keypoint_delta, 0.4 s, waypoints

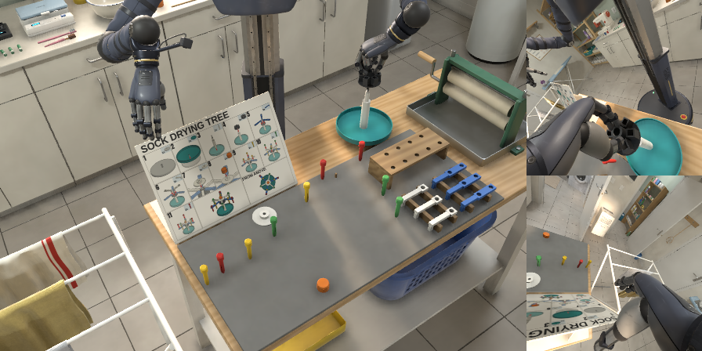R -306 789 1003, 0 100 0, -2 0 -100, 96, tips 15 -12 123, 21 106 124, 4 106 125, -13 107 122, -28 104 102. L 288 878 1324, -1 100 1, 99 1 -12, 17, tips 15 -30 124, 23 -63 125, 6 -62 125, -10 -43 56, -22 -42 51. Base. Camera 1984, -4 71 71, 100 5 0

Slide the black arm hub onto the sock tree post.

R500500500t500500500i500500500r500500500 L499524498486499503515499500t501481493i499510497m500509496r500500500l500500500 B500500500
